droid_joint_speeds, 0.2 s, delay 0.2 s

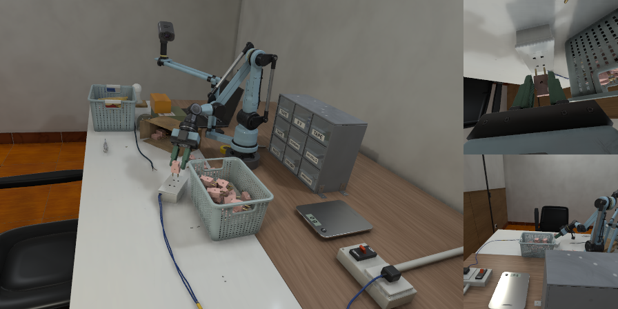R joints 35 2 143 33 63 -55, 356 -118 102, 66 14 -74, -21 98 0, 29. Camera 1154 367 598, -85 -31 -42, -39 91 13

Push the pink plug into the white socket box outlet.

[0.02, 0.26, 0.31, 0.01, 0.01, -0.02, 1.00]
